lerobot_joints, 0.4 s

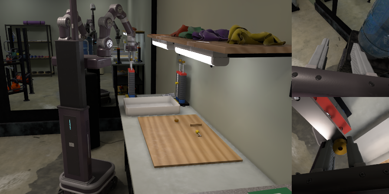R joints 16 6 32 105 -1 38 164, 380 -280 386, -1 0 -100, 2 -100 0, 27. L joints 7 0 50 88 95 -55 130, 460 422 487, 23 85 -48, 96 -27 -2, 46. Torso joints 969. Base. Camera -1770 -1243 662, 90 34 -26, 36 -93 0
{"right_j1.pos": 15.7, "right_j2.pos": 5.8, "right_j3.pos": 31.9, "right_j4.pos": 105.0, "right_j5.pos": -0.6, "right_j6.pos": 37.7, "right_j7.pos": 163.9, "right_grip.pos": 29, "left_j1.pos": 7.2, "left_j2.pos": 0.2, "left_j3.pos": 50.4, "left_j4.pos": 87.9, "left_j5.pos": 94.7, "left_j6.pos": -54.6, "left_j7.pos": 130.3, "left_grip.pos": 49, "t1.pos": 968.6, "forward.pos": 0.0, "left.pos": 0.0, "turn_left.pos": 0.0}

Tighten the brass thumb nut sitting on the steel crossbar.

{"right_j1.pos": 15.6, "right_j2.pos": 5.7, "right_j3.pos": 31.8, "right_j4.pos": 105.2, "right_j5.pos": -0.9, "right_j6.pos": 37.5, "right_j7.pos": 140.2, "right_grip.pos": 41, "left_j1.pos": 7.2, "left_j2.pos": 0.2, "left_j3.pos": 50.4, "left_j4.pos": 87.9, "left_j5.pos": 94.7, "left_j6.pos": -54.5, "left_j7.pos": 130.3, "left_grip.pos": 49, "t1.pos": 968.6, "forward.pos": 0.0, "left.pos": 0.1, "turn_left.pos": 0.0}
